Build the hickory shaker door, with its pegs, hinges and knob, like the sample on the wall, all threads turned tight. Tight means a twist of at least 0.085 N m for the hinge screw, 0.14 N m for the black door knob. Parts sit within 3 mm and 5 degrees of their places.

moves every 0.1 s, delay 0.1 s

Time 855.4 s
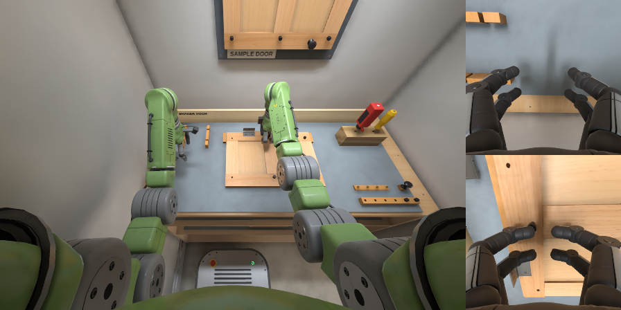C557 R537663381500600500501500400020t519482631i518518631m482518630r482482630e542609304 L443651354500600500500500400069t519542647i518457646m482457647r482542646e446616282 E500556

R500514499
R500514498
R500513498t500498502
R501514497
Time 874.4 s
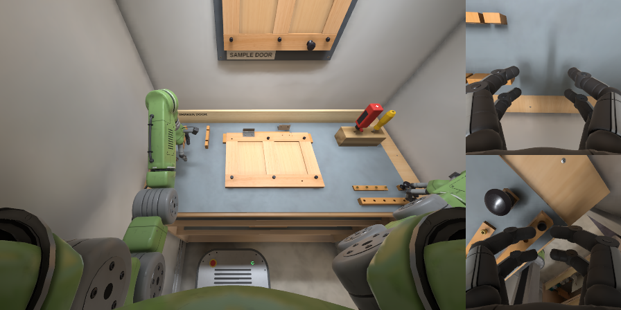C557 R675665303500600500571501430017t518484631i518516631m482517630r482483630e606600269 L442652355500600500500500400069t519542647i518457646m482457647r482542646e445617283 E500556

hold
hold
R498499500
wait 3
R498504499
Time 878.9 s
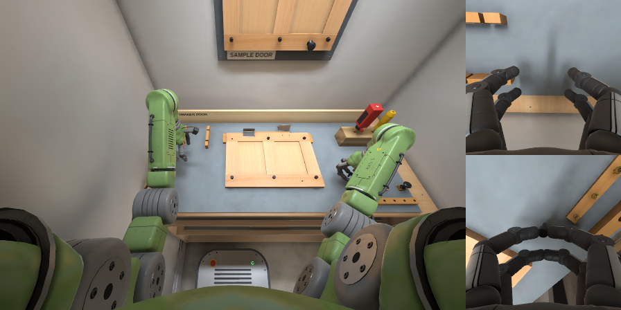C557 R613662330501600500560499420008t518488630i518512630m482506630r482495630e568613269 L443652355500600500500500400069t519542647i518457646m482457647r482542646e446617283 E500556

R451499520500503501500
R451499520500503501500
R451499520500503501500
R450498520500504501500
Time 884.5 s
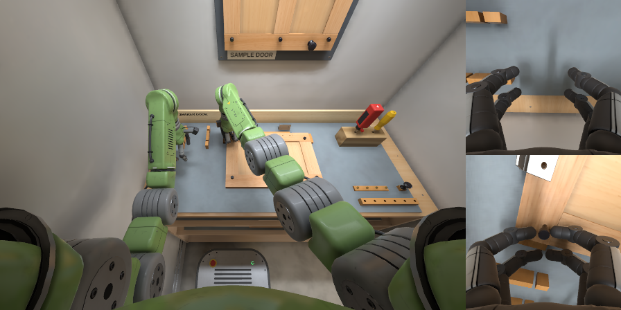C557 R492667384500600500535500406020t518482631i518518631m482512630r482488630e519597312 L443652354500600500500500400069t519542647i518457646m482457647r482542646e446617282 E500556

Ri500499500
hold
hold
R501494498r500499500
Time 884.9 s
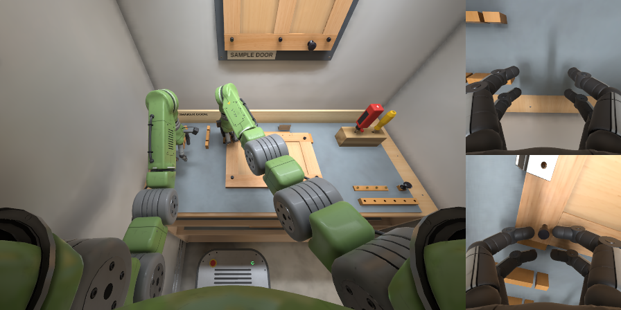C557 R492667384500600500535500406021t518482630i518519630m482517630r482483630e519597312 L443652354500600500500500400069t519542647i518457646m482457647r482542646e446617282 E500556

R501486498
R503484494
R505489488
R506498486
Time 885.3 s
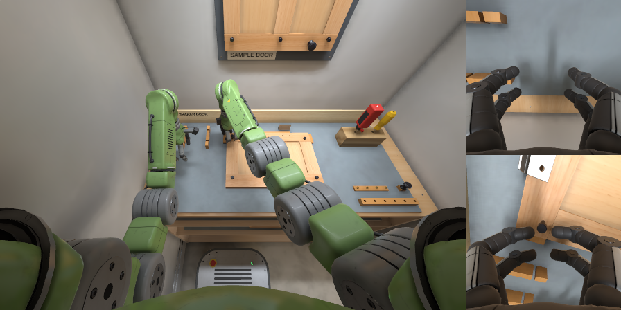C557 R492663383500600500535500406020t518482630i518518630m482517630r482482630e520598311 L443652354500600500500500400069t519542647i518457646m482457647r482542646e446617282 E500556

R504504492
R501509497
R500511499
R501514498t500499502m500501501
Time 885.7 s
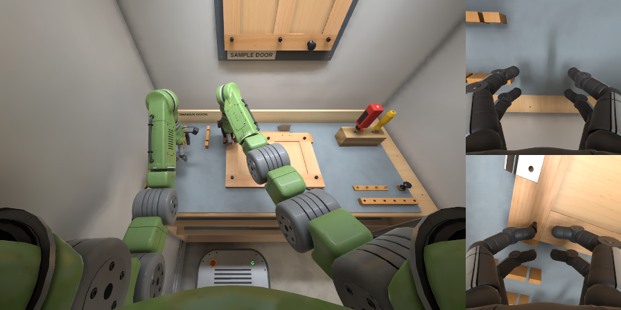C557 R493664381500600501535501406019t518483628i518518630m482517630r482482630e521602308 L443652354500600500500500400069t519542647i518457646m482457647r482542646e446617282 E500556

R502517497
R502519496t500497504
R501518496t500497505
R502515496t500496506
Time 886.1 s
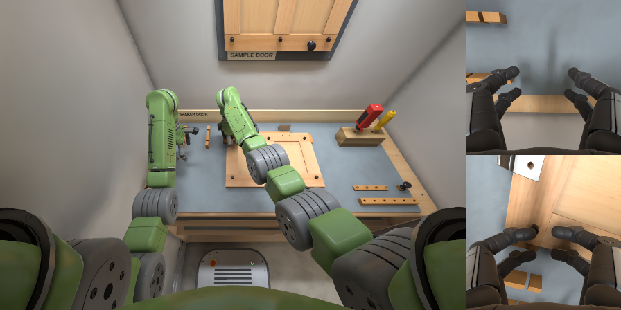C557 R493669381500600501535501406018t518485627i518518630m482518631r482482630e521603308 L443652355500600500500500400069t519542647i518457646m482457647r482542646e446617283 E500556

hold
R502512495t500493508
Rt500492509
Rt500491510
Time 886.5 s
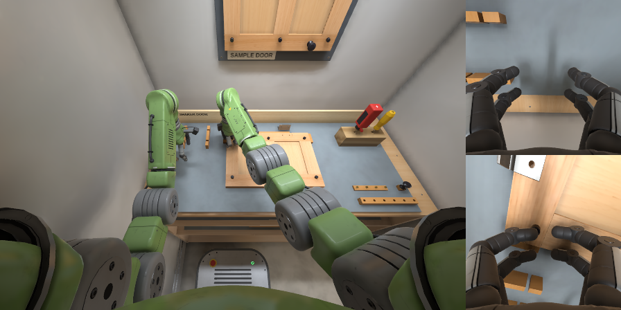C557 R493669382500600503535502406016t518486626i518518630m482518631r482482630e521603309 L443652355500600500500500400069t519542647i518457646m482457647r482542646e446617283 E500556

R502506495t500489510
R502495495t500488511
R508488493497501501500t500481509i500506500m500506499r500494500
R518484491t500479506i500508500m500508499r500492500
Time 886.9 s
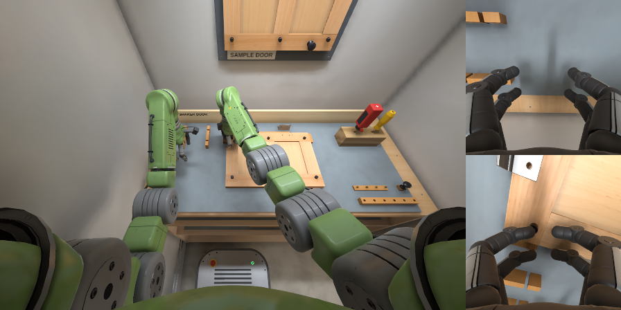C557 R493667381500600501535501406023t518479634i518518630m482518631r482482630e521603308 L443652355500600500500500400069t519542647i518457646m482457647r482542646e446617283 E500556

R530484486499502500500t500486501m500507500
R541486480t500502496r500496500
R548489477500502500500t500509494
R550491477499503500500t500509495m500501500
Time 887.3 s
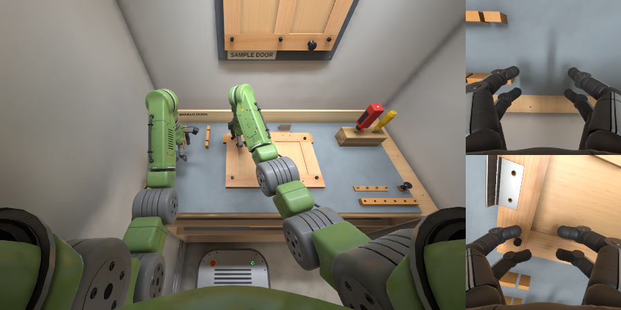C557 R507661374500600501532501405043t518466635i518526631m482526631r482474630e528609301 L443652354500600500500500400069t519542647i518457646m482457647r482542646e446617282 E500556

R550494479499503500500t500505497
R550496481499503500500
R551498482499503499500
R551499482499503499500
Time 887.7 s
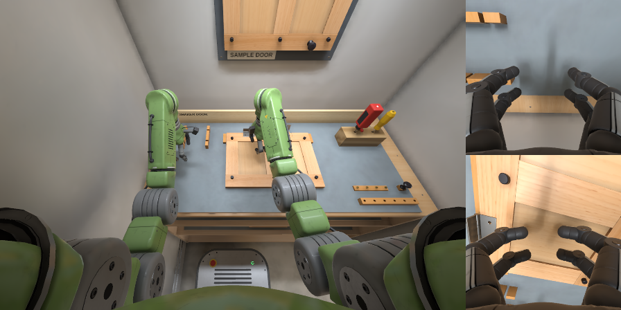C557 R526659367499600501529501404037t518473631i518526631m482526631r482474630e538614292 L443652354500600500500500400069t519542647i518457646m482457647r482542646e446617283 E500556

R551499481499503499500
R551499481499503499500
R551500482499503500500
R551500483500503500500
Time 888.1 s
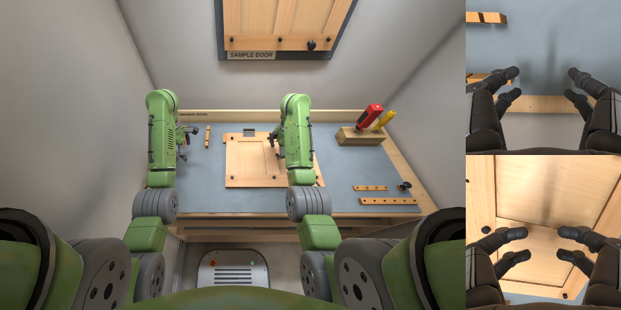C557 R550658358500600500524500403037t518474630i518526631m482526631r482474630e547616284 L443652354500600500500500400069t519542647i518457646m482457647r482542646e446617283 E500556

R550500483500503499500
R550499482499503499500
R550499482
R550500482500502499500
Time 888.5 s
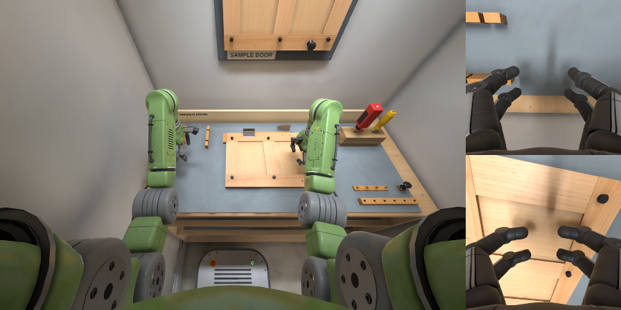C557 R573658351499600500519500402037t518474630i518526631m482526631r482474630e555616279 L443652355500600500500500400069t519542647i518457646m482457647r482542646e446617283 E500556

R549500482500503499500
R549499482500503499500
R550499483500503500500
R549499483500503500500
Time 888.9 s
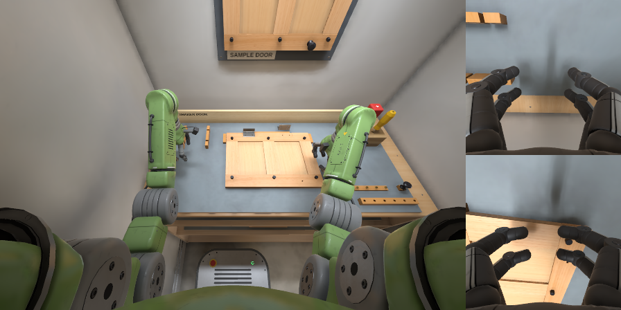C557 R595658344499600500516500401037t518474630i518526631m482526631r482474630e562615276 L443652355500600500500500400069t519542647i518457646m482457647r482542646e446617283 E500556

R549500482500503499500
R549500482500503499500
R550499483500503499500
R550499483500503499500
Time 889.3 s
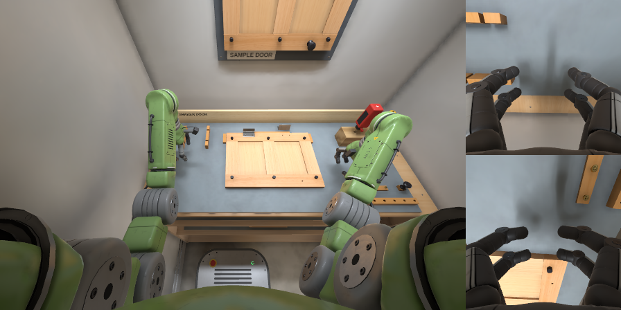C557 R614659338499600500512500401037t518474630i518526631m482526631r482474630e571613276 L443652355500600500500500400069t519542647i518457646m482457647r482542646e446617283 E500556

R549498484500503499500
R549498484500503499500
R550499484500503499500
R549499485500502499500
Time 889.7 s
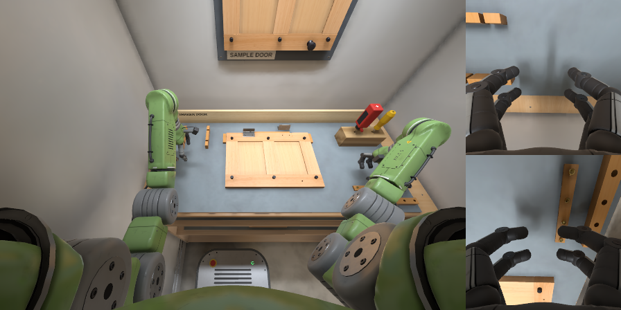C557 R636659331499600500507500400037t518474630i518526631m482526631r482474630e582610277 L442652355500600500500500400069t519542647i518457646m482457647r482542646e446617283 E500556

R549498485500502499500
R549498485500503499500
R546498487501503499500
R540499488501502499500
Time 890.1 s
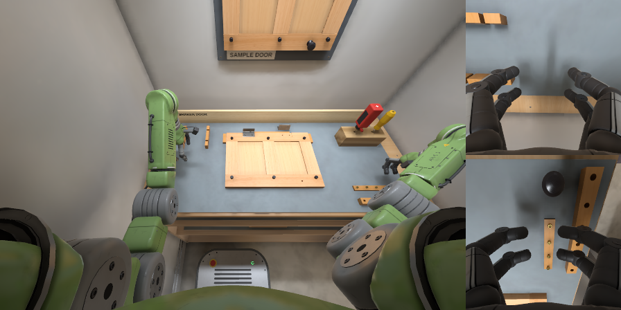C557 R658659324499600499503499400037t518474630i518526631m482526631r482474630e597603279 L442652355500600500500500400069t519542647i518457646m482457647r482542646e445617283 E500556

R529501491500502499500
R515506495
R504507499
R499504500
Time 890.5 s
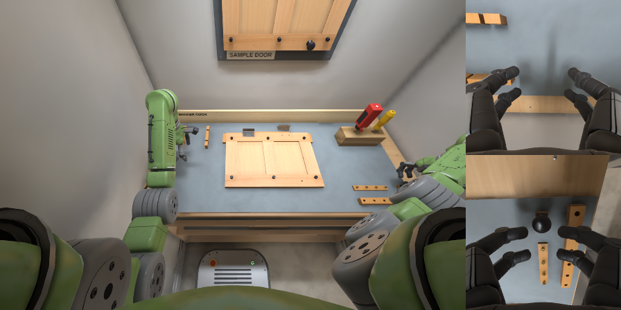C557 R671660321499600499500499400037t518474630i518526631m482526631r482474630e606597280 L442652355500600500500500400069t519542647i518457646m482457647r482542646e445617283 E500556

R498500500501500499500
R498499499
hold
R499503499
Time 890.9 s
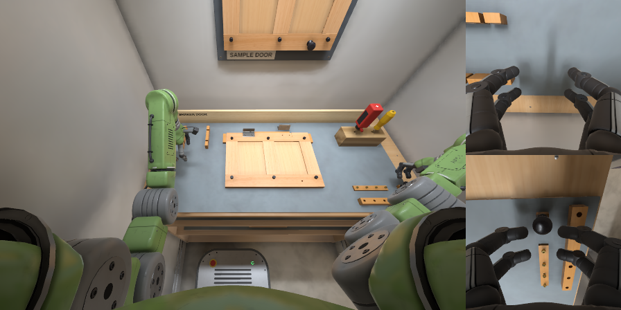C557 R671661321499600500500500400037t518474630i518526631m482526631r482474630e606598279 L442652355500600500500500400069t519542647i518457646m482457647r482542646e445617283 E500556

R499512500500500499500
R499517501
R498517500
R498512499
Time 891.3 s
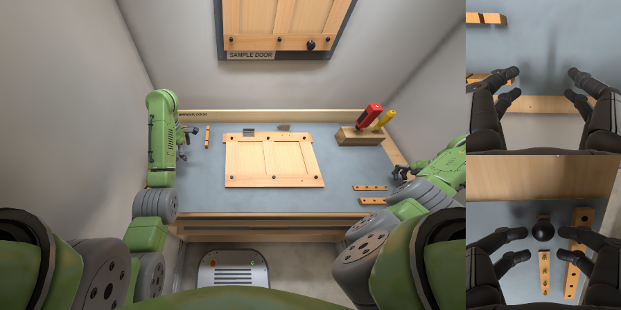C557 R671667321500600500500500400037t518474630i518526631m482526631r482474630e606600280 L442652355500600500500500400069t519542647i518457646m482457647r482542646e445617283 E500556

R499505499
hold
hold
Rt500504500i500495500m500495500r500505500
hold
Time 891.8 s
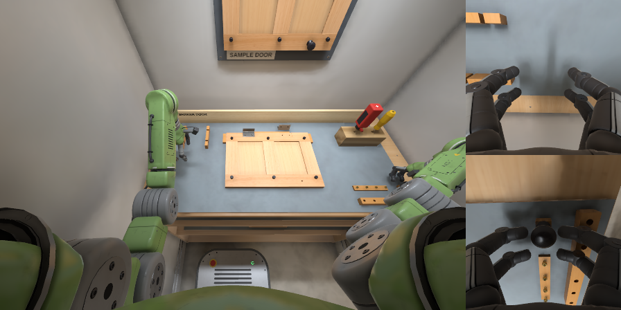C557 R671670321500600500500500400037t518474630i518526631m482526631r482474630e606601280 L442652355500600500500500400069t519542647i518457646m482457647r482542646e445617283 E500556

Rt500504500i500495500m500495500r500505500
Rt500503500i500495500m500495500r500505500
Ri500495500m500495500r500505500
Rt500503500i500495500m500495500r500505500
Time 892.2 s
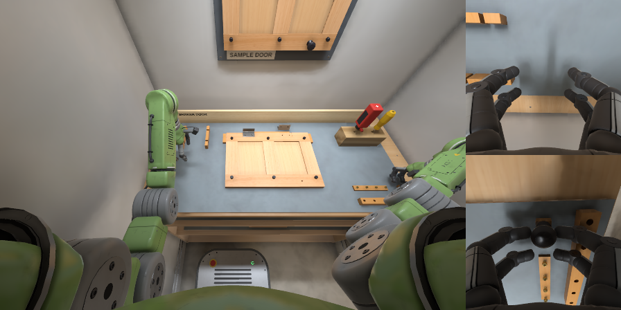C557 R671670321500600500500500400026t518478631i518521631m482521631r482480630e606601280 L442652355500600500500500400069t519542647i518457646m482457647r482542646e445617283 E500556

Rt500503500i500495500m500495500r500505500
Rt500504500i500495500m500495500r500505500
Rt500504500i500495500m500495500r500505500
Rt500504500i500495500m500495500r500505500
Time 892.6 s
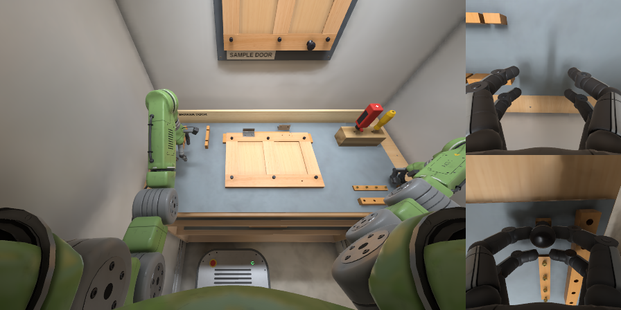C557 R671670321500600500500500400017t518482631i518515631m482515631r482485630e606601280 L442652355500600500500500400069t519542647i518457646m482457647r482542646e445617283 E500556

Rt500504500i500498500m500495500r500505500
Rt500499500i500500499m500495500r500505500
Rm500495500r500505500
Ri500500499m500495500r500505500
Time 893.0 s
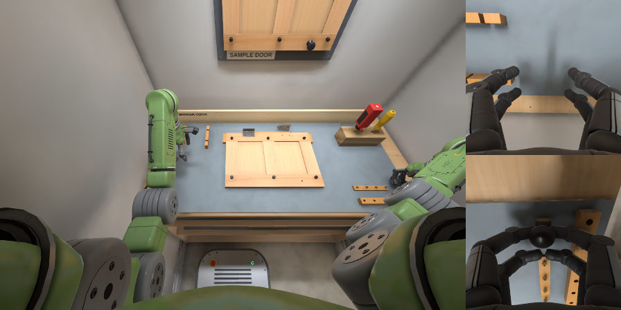C557 R671670321500600500500500400012t518485631i518513631m482509631r482491630e606601280 L442652355500600500500500400069t518542647i518457646m482457647r482542646e445617283 E500556

Rt500504498i500496498m500498498r500502498
Rt500507497i500492497m500495496r500505496
Rt500508497i500490496m500493495r500507495
Ri500490495
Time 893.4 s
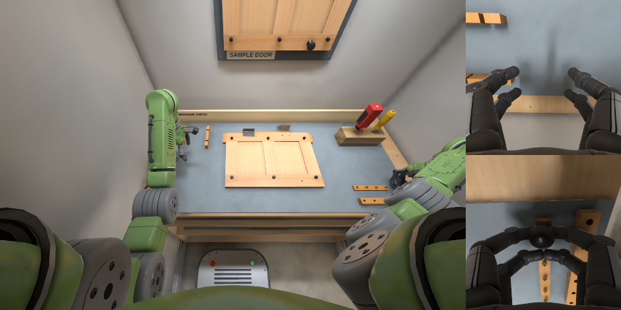C557 R671670321500600500500500400011t518486630i518513630m482506630r482494630e606601280 L442652355500600500500500400069t519542647i518457646m482457647r482542646e445617283 E500556

Ri500489495
hold
Ri500490495
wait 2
R498492500 L502500498500503500500t500494500i500506500m500506500r500494500
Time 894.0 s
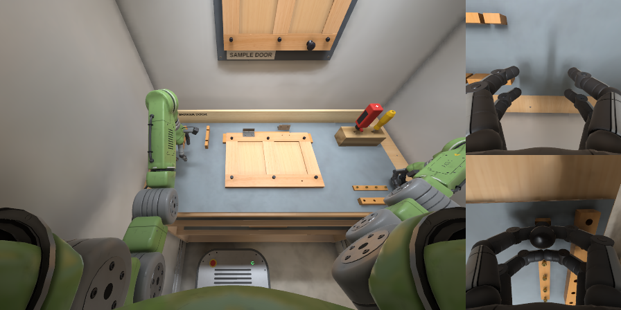C557 R671670321500600500500500400009t518487630i518512631m482506630r482494629e606601280 L442652355500600500500500400069t519542647i518457646m482457647r482542646e445617283 E500556

R496486500 L505500497500507500500t500489500i500511500m500511500r500489500
R487487500 L509500496500511500500t500488500i500512500m500512500r500488500
R475490501 L511501494500514500500t500488500i500512500m500512500r500488500
R461492501 L513502493500517500500t500488500i500512500m500512500r500489500
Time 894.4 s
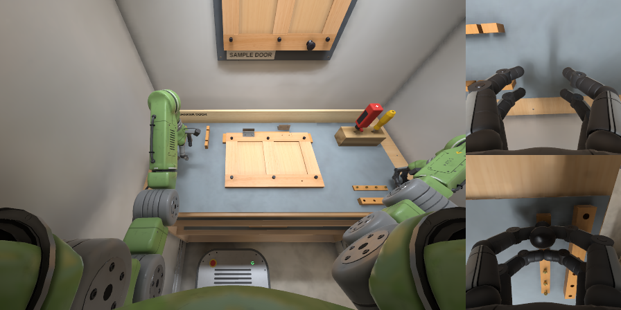C557 R669666322500600500500500400009t518487630i518512631m482506630r482494629e604602279 L445652354500600500491500400051t518533647i518466647m482466647r482533646e446617282 E500556

R452491501 L515501494500518500500t500493500i500508500m500508500
R447492501 L515501493500518500500t500495499i500507499m500507499r500493499
R446493501 L516501493500518499500t500498500i500502500m500502500r500499500
R446495502t500505498i500489494 L516502493500518499500t500499500i500501500m500501500r500499500
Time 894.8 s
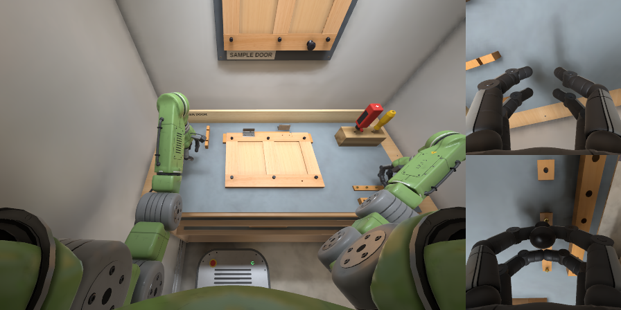C557 R650663323501600500500500400009t518487630i518512631m482506630r482494629e589611275 L452652351499600500465500406029t518522646i518477646m482477646r482522646e449617279 E500556

R446496502 L516501494500518500500t500494498i500509497m500509497r500491498
R446498502 L515501494500518500500t500499500i500502500m500502500r500499500
R445499502 L515501493500518500500t500497499i500504499m500504499r500497499
R445499502 L515501493500518499500t500493498i500510497m500510497r500491497
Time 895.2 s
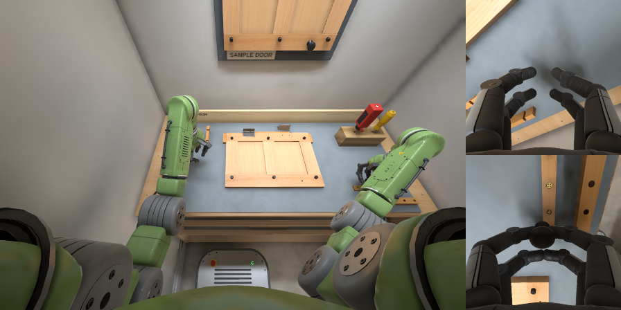C557 R627661324501600500500500400009t518486631i518512631m482506630r482494629e574616270 L459653349500600500441500420019t518518645i518483645m482483645r482517645e451617277 E500556

R445499502 L516501493500519499500t500499500i500501500m500502500r500499500
R446500502 L516501494500519500500t500503502i500496502m500496502r500503502
R446500502 L516501494500518500500
R446500502 L516502493500518500500t500503501
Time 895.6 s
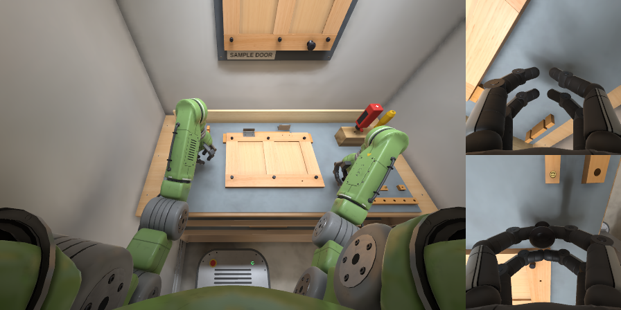C557 R607661325501600500500500400009t518486631i518512631m482506630r482494629e562619264 L466654347500600500423500437013t518515645i518487644m482487644r482514644e454617275 E500556

R446500502 L515501493500518499500
R446500502 L515501494500518499500
R447500502 L516501494500518500500r500501500
R452500502 L516501493500518500500
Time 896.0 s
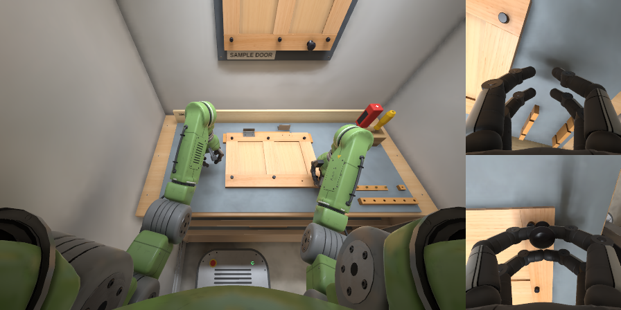C557 R581661326501600500500500400009t518486631i518512631m482506630r482494629e553621258 L473655345500600500407500464022t518519647i518481647m482481647r482519646e456617273 E500556

R461501501 L516501493500518500500
R476505500 L516501494500518500500
R489509499 L516501494500518499500
R496507499 L516501493500518499500
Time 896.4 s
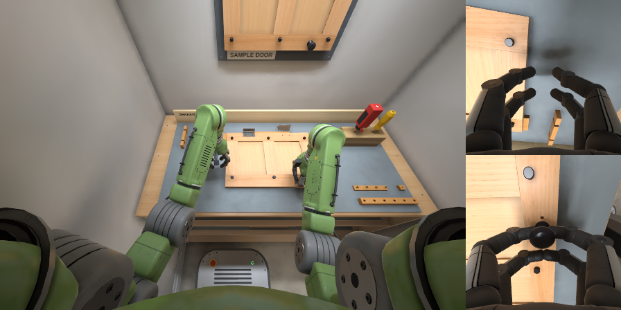C557 R565662327501600500500500400009t518486631i518512631m482506630r482494629e549623255 L481656342499600500400499491022t518519647i518481647m482481647r482520646e458616272 E500556

L516501493501518500500
L516501493501518500500
R500499499 L516501493500518500500
L516501494500518500500
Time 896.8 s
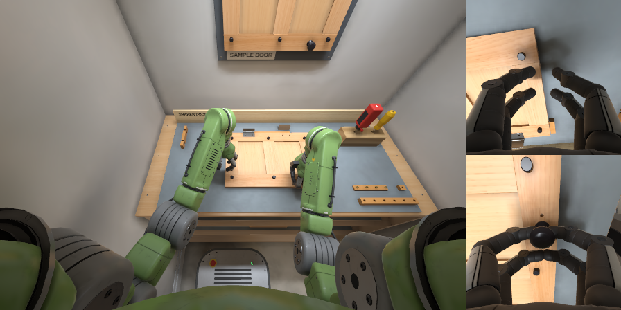C557 R564664327500600500500500400009t518486631i518512631m482506630r482494629e549624255 L487656340500600500401500515022t518519647i518481647m482481647r482520646e460616271 E500556

L516501494500518499500
L516501494500518499500
L515501494500519500500
L516501493500519500500
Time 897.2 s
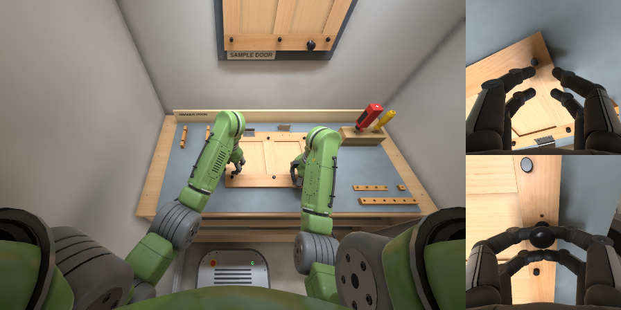C557 R564664327500600500500500400009t518486631i518512631m482506630r482494629e549624255 L495657337500600500410500544022t519519647i518481647m482481647r482520646e462615270 E500556

L516501493500518500500
L516501493500518500500
L515501494500518499500
L515501494500518499500
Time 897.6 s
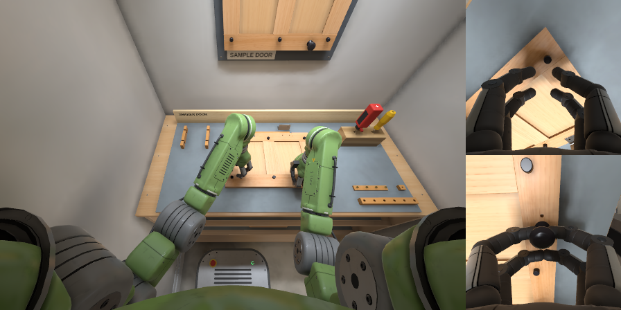C557 R564664327500600500500500400009t518486631i518512631m482506630r482494629e549624255 L503658335500600500426500568022t518519647i518481647m482481647r482520646e465614270 E500556

L516501493500518500500
L516501493500518500500
L516500494500518500500
L515501493500518500500
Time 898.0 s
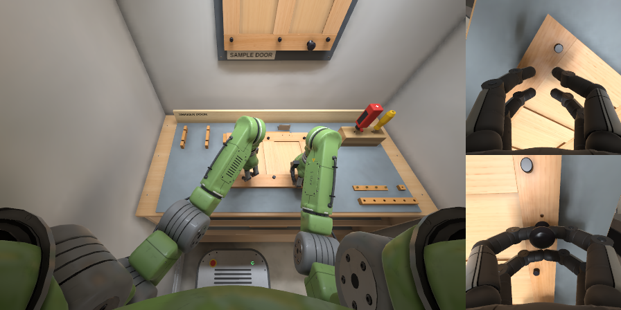C557 R564664327500600500500500400009t518486631i518512631m482506630r482494629e549624255 L510659332500600500448500585022t518519647i518481647m482481647r482520646e468613270 E500556

L515501493500518499500
L515501494500518499500
L516501494500518499500
L515501494500517500500
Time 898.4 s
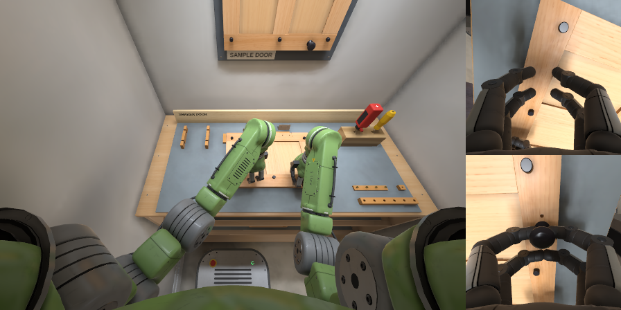C557 R564664327500600500500500400009t518486631i518512631m482506630r482494629e549624255 L517659330500600500473500596022t519519647i518481647m482481647r482520646e471612271 E500556

L513501494501516500500
L510501495501512499500
L506500496500508499500
L503499498
